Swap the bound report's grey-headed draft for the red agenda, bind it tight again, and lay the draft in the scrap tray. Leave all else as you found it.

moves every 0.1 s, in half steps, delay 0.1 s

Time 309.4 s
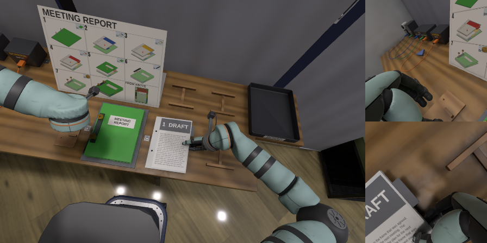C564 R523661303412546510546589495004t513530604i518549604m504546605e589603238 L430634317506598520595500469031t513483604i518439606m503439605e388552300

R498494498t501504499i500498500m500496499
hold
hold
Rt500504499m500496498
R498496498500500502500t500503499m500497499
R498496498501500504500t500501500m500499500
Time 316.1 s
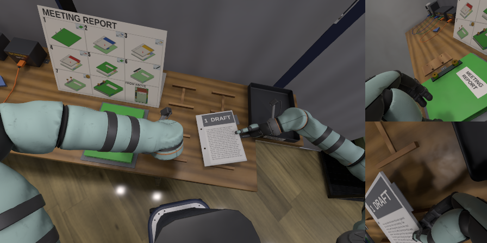C564 R570649312402500481500600500000t514533605i518544605m505544606e657610261 L478634297500598521600500499031t513483604i518439606m503439605e443552268

R524490510
R544486519
R559484527
R568482531502502500500
R573484535502504498500
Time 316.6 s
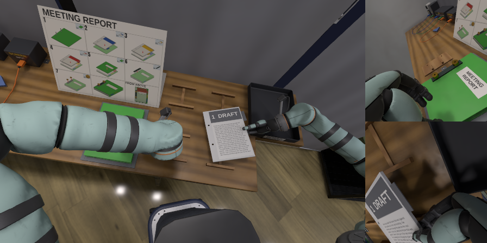C564 R579647316402500481500600500000t514533605i518544605m505544606e658607260 L477634297500598521600500499031t513483604i518439606m503439605e443552268

R575488534502506498500
R575492534504508497500
R576494534505510495500
R576494534505512495500
R574494532505512495500
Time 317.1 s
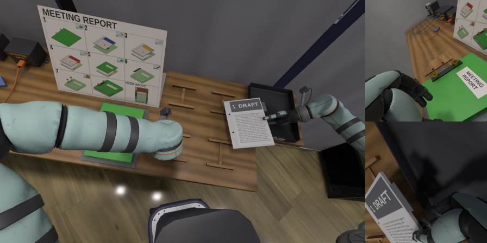C564 R601645327401504487503600503000t514533605i518544605m505544606e660601260 L477634297500598521600500499031t513483604i518439606m503439605e443552268

R574496532505510495500
R575496534505510495500
R573494535505512495500t503536479i498480489
R572494533505512493500
R568496531505510493500
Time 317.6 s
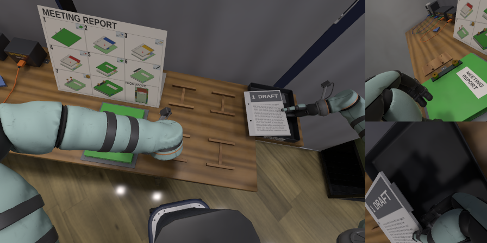C564 R622645338400508498508599507000t514533605i518544605m505544606e659599263 L477634297500598521600500499031t513483604i518439606m503439605e443552268

R551498526505508491500
R531500519502506486500
R506500511499504482500
R487502504498502478500
R478502502499502480500
